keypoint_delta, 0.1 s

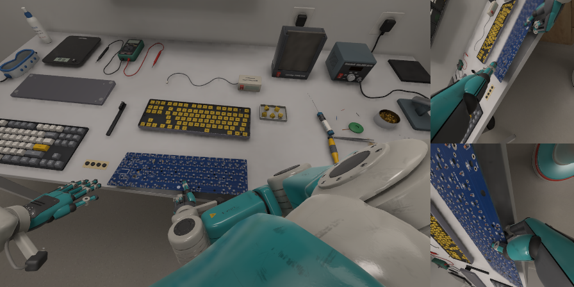R -73 433 170, -29 7 95, -1 100 -7, 0, tips 10 27 82, 15 33 83, 4 33 82, -6 27 37, -14 27 34. L -257 363 76, -3 99 -11, -26 -12 -96, 20, tips 37 -68 49, 18 -94 64, 3 -101 67, -11 -95 64, -26 -82 55. Head -38 56. Camera 475, 0 83 56, 100 0 0

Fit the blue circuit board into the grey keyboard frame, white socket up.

R505473539500517500500516498t503523487i497488494m499490494r499501499l500501499 L500500500499500496501501505t500500500i500501501m500499498r500500501l500500499
